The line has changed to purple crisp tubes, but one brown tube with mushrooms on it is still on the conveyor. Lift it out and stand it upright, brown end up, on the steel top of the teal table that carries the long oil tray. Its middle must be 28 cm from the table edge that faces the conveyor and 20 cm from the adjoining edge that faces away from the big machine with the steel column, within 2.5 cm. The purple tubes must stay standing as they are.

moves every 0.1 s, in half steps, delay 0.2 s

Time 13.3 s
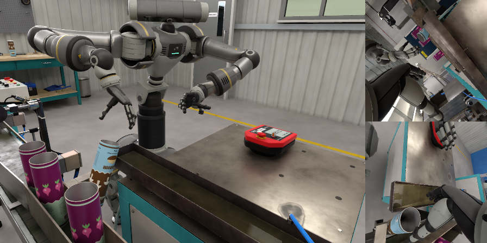C520 R447571435472592471596529500081t513490603i518589604m503589606r489591602l476588586e372507483 L516565461539500408592500539080t513510603i518411604m503410605r489410602l476412586e582528543

R482558480e505508487
R485546485e504510489
R490532490e504506493
R495522495
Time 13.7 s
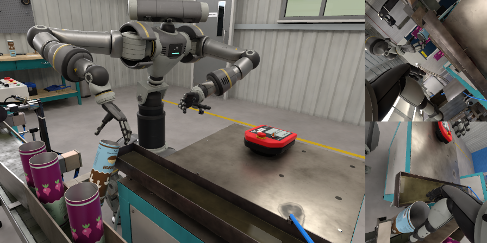C520 R443583430472592471596529500081t513490603i518589604m503589606r489591602l476588586e373508480 L516565461539500408592500539080t513510603i518411604m503410605r489410602l476412586e582528543

R499510496
R498502500
hold
hold
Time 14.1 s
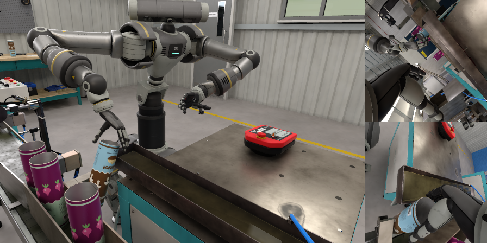C520 R442587429472592471596529500081t513490603i518589604m503589606r489591602l476588586e373508479 L516565461539500408592500539080t513510603i518411604m503410605r489410602l476412586e583528543

Rt500506501i500498500m500499499r500497500l500499501
Rt500510501i500495501m500496499r500494500l500497502
Ri500495501m500496500r500494500
Rt500506500i500493500m500494500r500494500l501497502
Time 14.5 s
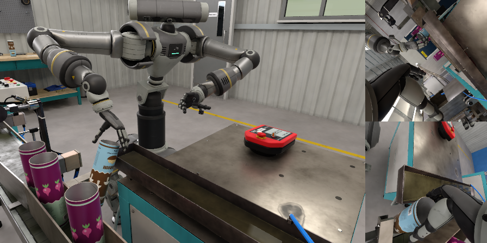C520 R442587429472592471596529500079t513495604i518586605m503587605r489587602l476587587e373508479 L516565461539500408592500539080t513510603i518411604m503410605r489410602l476412586e583528543

Rt500506500i500494500m500494500r500494500l501496502
Rt500507500i500495500m500495500r500494500
Rt500507500i500495500m500495500r500494500l500497501
Rt500507500i500494500m500495500r500494500l500496502
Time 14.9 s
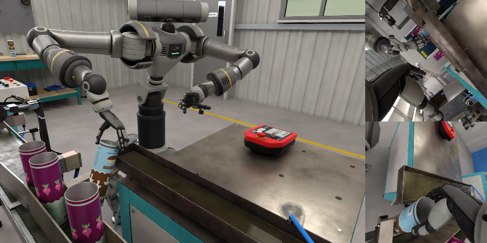C520 R442587429472592471596529500065t513502604i518579605m503581605r489580602l477583589e373508479 L516565461539500408592500539080t513510603i518411604m503410605r489410602l476412586e583528543

Rt500502500i500499500m500499500r500494500l500498501
Rt500513500i500496501m500498501r500497500l500496502
Rt501524497i500491500m500495500r500497500l500495502
Rt501531495i500485500m500492500r500496500
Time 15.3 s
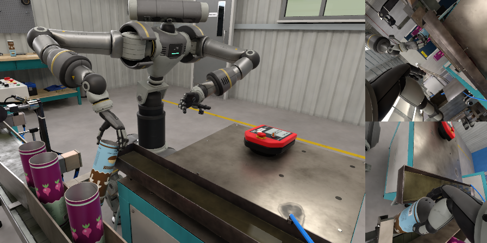C520 R442587429472592471596529500060t513505604i518576605m503579605r489574602l477579590e373508479 L516565461539500408592500539080t513510603i518411604m503410605r489410602l476412586e583528543

hold
Ri499485499m501491499r501495500l500499500
hold
Rt501528494
hold
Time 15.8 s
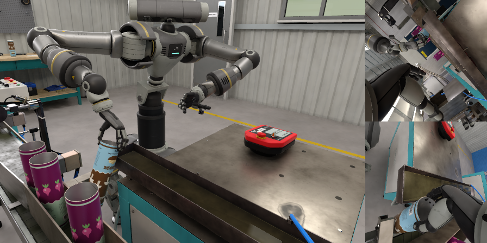C520 R442587429472591471596529500056t513508605i518575605m503579605r489575602l477574592e373508479 L516565461539500408592500539080t513510603i518411604m503410605r489410602l476412586e583528543

hold
Rt500525496i499487500m501492500
Rt500523496i499488500m501493500r500496500
Rt500522497
Rt500521497i500489500
hold
Rt500521497m500494500
R500498500t500520497i499490500
R500486500502500498500
R500472498505500497500
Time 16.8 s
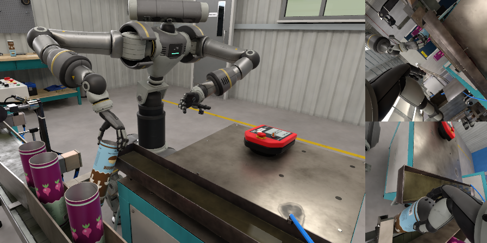C520 R442587429472592471596529500057t513508605i518575605m503579605r489575602l477574592e373508479 L516565461539500408592500539080t513510603i518411604m503410605r489410602l476412586e583528543

R500454498505500495500
R500440498507500493500
R501422496510500492500e490502520
R501410494510500490500e490508518
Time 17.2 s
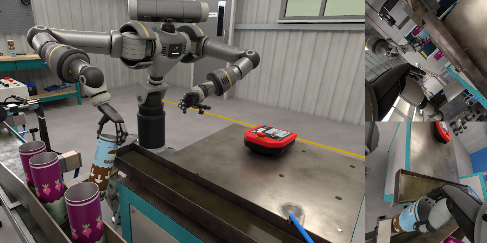C520 R442576429476594476597525502057t513508604i518576605m503579605r489575602l477574592e372507482 L516565461539500408592500539080t513510603i518411604m503410605r489410602l476412586e583528543

R501404496513500488500e493506513
R503402496513500488500e499504504
R505400495513500488500e503504495
R511402496513500488500e507504485
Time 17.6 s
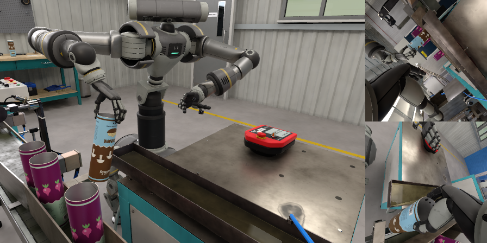C520 R443557428484597483598517504057t513508604i518576605m503579605r489575602l477574592e371508485 L516565462539500408592500539080t513510603i518411604m503410605r489410602l476412586e582528543

R533414500513500488500e515502466
R556430505512500490500
R578456507512500490500
R592480510513500488500
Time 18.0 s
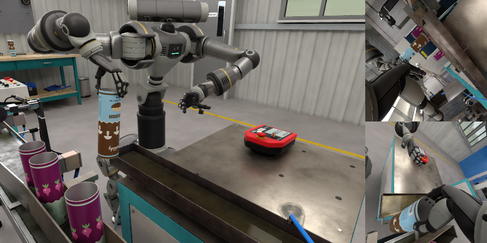C520 R450539429492599492600508505057t513508604i518576605m503579605r489575602l477574592e374509479 L516565461539500408592500539080t513510603i518411604m503410605r489410602l476412586e582528543

R598494511510500490500
R597498513507502493500
R597500513505502495500
R599500514t499519497r501496500
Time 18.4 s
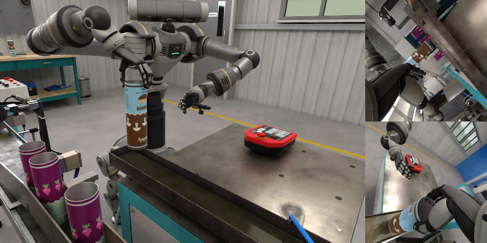C520 R473536432499600500600501505057t513508604i518576605m503579605r489575602l477574592e382509465 L516565461539500408592500539080t513510603i518411604m503410605r489410602l476412586e582528543

R599500514
R599502514
R599500514
R599500516
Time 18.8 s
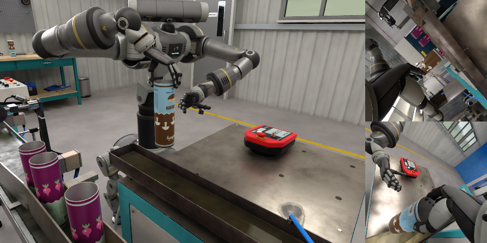C520 R492536434500600501600500505057t512508604i518575605m503579605r489575602l477574592e397511450 L516565461539500408592500539080t513510603i518411604m503410605r489410602l476412586e582528543

R597500515e587508450
R593500513
R581498512
R565500511
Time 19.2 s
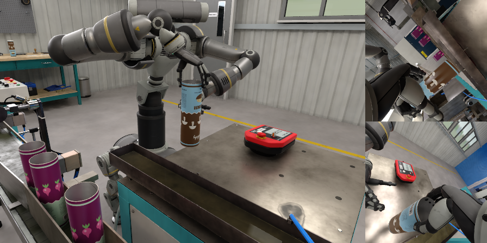C520 R513536437500600501600500505057t512508604i518575605m503579605r489575602l477574592e416513439 L516565461539500408592500539080t513510603i518411604m503410605r489410602l476412586e583528543

R547500507
R536500505
R518500502
hold
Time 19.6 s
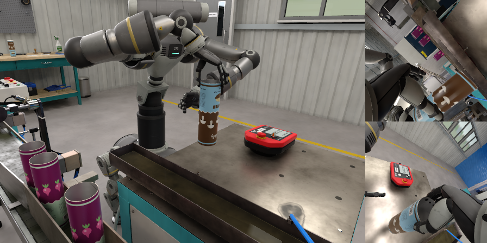C520 R526536439500600500600500505057t512508604i518575605m503579605r489575602l477574592e427514435 L516565461539500408592500539080t513510603i518411604m503410605r489410602l476412586e583528543

R500500500
hold
L500500498
L507500485
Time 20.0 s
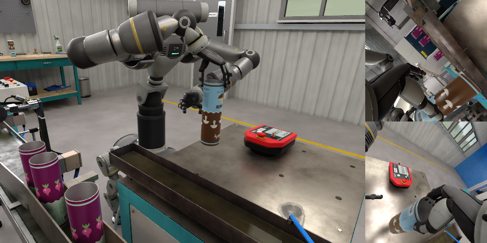C520 R526536439500600500600500505057t512508604i518575605m503579605r489575602l477574592e428514435 L516565461539500408592500539080t513510603i518411604m503410605r489410602l476412586e583528543

L513500468
L520500453
L524500444e494514499
L527498438
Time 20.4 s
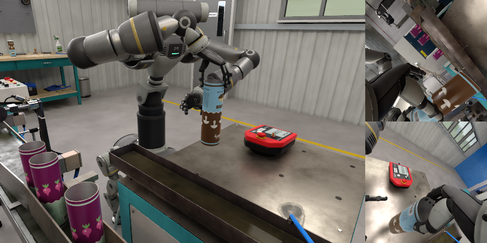C520 R526536439500600500600500505057t512508604i518575605m503579605r489575602l477574592e428514435 L518565455539500408592500539080t513510603i518411604m503410605r489410602l476412586e582528542

L529500436
L526500444
L521500455
Rt501520498m501494500 L515500468
